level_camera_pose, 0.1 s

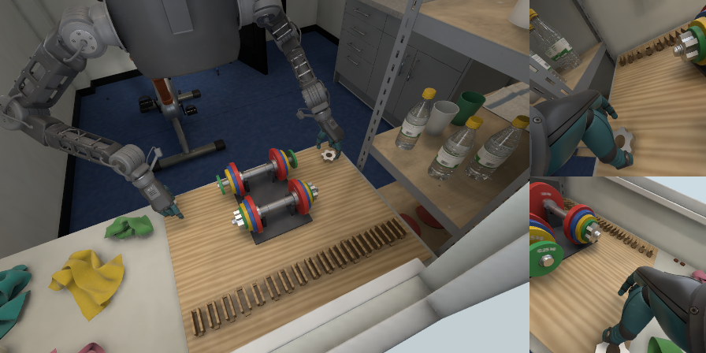R -351 717 473, 11 97 21, 52 12 -84, 46, tips 15 5 124, 15 88 125, 7 44 74, -10 40 66. L 201 723 711, -5 100 -2, -74 -2 67, 46, tips 15 -5 124, 15 -89 126, 6 -43 74, -10 -40 66. Base. Camera 788, -5 77 64, 100 7 0
R412679368511597521552512416046t500500500i500500500m500500500r500500500 L550681428495600498426498567046t500500500i500500500m500500500r500500500 B500500500

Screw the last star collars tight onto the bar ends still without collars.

R404681372500600502564501423046t499500500i500499500m500500499 L554682431500600499427500568046t501500500
